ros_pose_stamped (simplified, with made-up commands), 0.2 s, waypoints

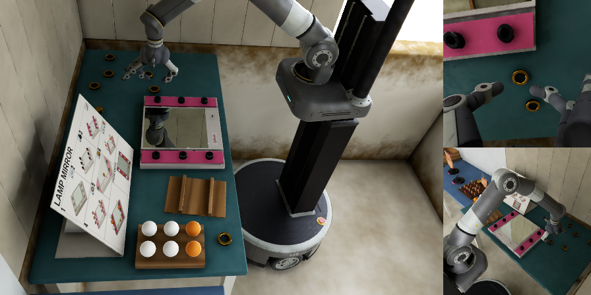R 606 -247 901, 0 0 -100, 96 -29 -1, 48, tips 0 -38 162, 30 124 157, 0 34 160, -30 125 157. Base. Camera 731 1059 1923, -23 -64 -73, -97 22 11
pose: {position: {x: 0.6055, y: -0.2469, z: 0.9006}, orientation: {x: -0.803, y: -0.595, z: 0.001, w: 0.003}}
gripper: {position: 0.0484}
thumb: {thumb_x: 0.0000, thumb_y: -0.0376, thumb_z: 0.1622}
index: {index_x: 0.0303, index_y: 0.1244, index_z: 0.1571}
middle: {middle_x: 0.0000, middle_y: 0.0341, middle_z: 0.1603}
ring: {ring_x: -0.0303, ring_y: 0.1245, ring_z: 0.1572}
base: {forward: 0.0000, left: 0.0000, turn_left: 0.000}

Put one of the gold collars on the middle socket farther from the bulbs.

pose: {position: {x: 0.6099, y: -0.2509, z: 0.8973}, orientation: {x: -0.806, y: -0.592, z: -0.001, w: 0.001}}
gripper: {position: 0.0494}
thumb: {thumb_x: 0.0000, thumb_y: -0.0379, thumb_z: 0.1603}
index: {index_x: 0.0303, index_y: 0.1254, index_z: 0.1570}
middle: {middle_x: 0.0000, middle_y: 0.0348, middle_z: 0.1602}
ring: {ring_x: -0.0303, ring_y: 0.1245, ring_z: 0.1562}
base: {forward: 0.0001, left: 0.0000, turn_left: 0.000}
